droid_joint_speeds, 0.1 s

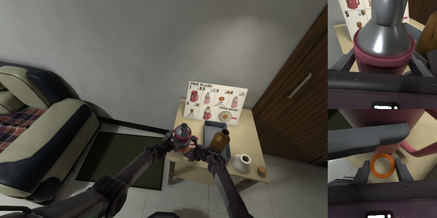R joints 7 0 0 59 -22 -37 -18, 529 -133 55, 41 30 -86, 60 -80 0, 52. L joints 23 -9 -20 30 -21 16 -13, 599 -87 139, 70 -64 -31, -68 -73 0, 105. Torso joints 915. Base. Camera 136 3 904, 67 4 -74, 5 -100 0

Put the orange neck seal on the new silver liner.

[-0.35, -0.03, 0.17, 0.95, -0.37, -0.37, 0.29, 0.62, 0.01, 0.00, 0.00, -0.01, 0.00, 0.00, 0.00, 0.15, 0.000, 0.000, 0.000, 0.00]
